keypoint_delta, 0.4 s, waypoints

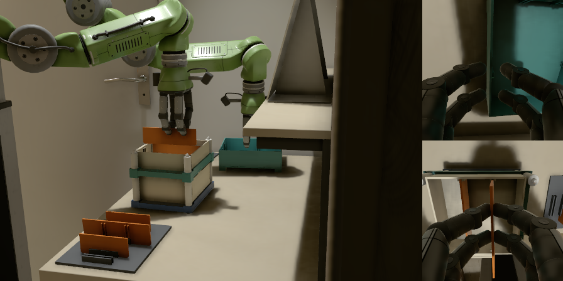R -86 264 1143, 0 100 -2, -27 -2 -96, 0, tips 18 -6 145, 18 6 145, -18 6 145, -18 -6 145. L 114 357 1371, 2 99 13, 14 -13 98, 15, tips 19 16 147, 18 -15 146, -18 -15 146, -18 15 146. Base. Camera 447, -1 25 97, 100 2 0

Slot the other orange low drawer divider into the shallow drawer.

R499510493502499511501501511t500524485i500465475m500466476r500534476 L500500500501500505500501496t500500500i500500500m500500500r500500500 B500500500
